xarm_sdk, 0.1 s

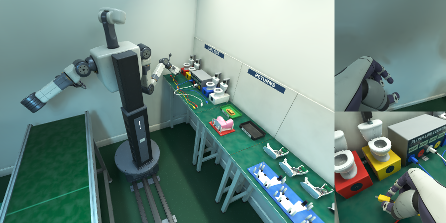R 189 -663 64, 36 -50 -79, -89 -44 -12, 1, tips 17 34 124, 16 56 126, 7 45 63, -10 42 56, -22 41 51. L 400 202 125, -10 -56 -82, -98 17 0, 12, tips 15 -28 124, 15 -65 125, 6 -44 74, -10 -40 66, -22 -39 59. Base. Camera -1088 403 894, 63 -46 -63, -60 -80 -2
right.set_servo_cartesian([188.7, -663.1, 64.0, -171.2, -37.1, -68.7])
right.set_gripper_position(12)
right.move_thumb(16.9, 34.0, 124.5)
right.move_index(15.9, 56.1, 125.7)
right.move_middle(6.7, 44.6, 63.1)
right.move_ring(-10.3, 41.9, 56.3)
right.move_little(-21.8, 41.4, 50.9)
left.set_servo_cartesian([399.6, 201.8, 124.8, 179.8, -35.0, -99.9])
left.set_gripper_position(102)
left.move_thumb(14.8, -28.0, 124.4)
left.move_index(15.2, -65.2, 125.4)
left.move_middle(6.2, -43.8, 74.5)
left.move_ring(-9.7, -40.3, 66.1)
left.move_little(-21.6, -38.9, 59.4)
base.move(0.0, 0.0, 0.0)

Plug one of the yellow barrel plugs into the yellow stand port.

right.set_servo_cartesian([166.5, -661.4, 65.1, -168.1, -36.8, -84.1])
right.set_gripper_position(0)
right.move_thumb(19.9, 61.0, 113.5)
right.move_index(20.9, 30.1, 113.7)
right.move_ring(-10.3, 42.9, 55.3)
right.move_little(-21.2, 40.9, 51.4)
left.set_servo_cartesian([399.5, 201.8, 124.9, 179.8, -35.1, -99.9])
left.set_gripper_position(103)
left.move_index(14.4, -66.2, 125.1)
left.move_middle(6.1, -43.7, 74.6)
left.move_ring(-9.7, -40.5, 66.6)
left.move_little(-21.0, -39.0, 59.7)
base.move(-0.2, 0.0, 0.0)
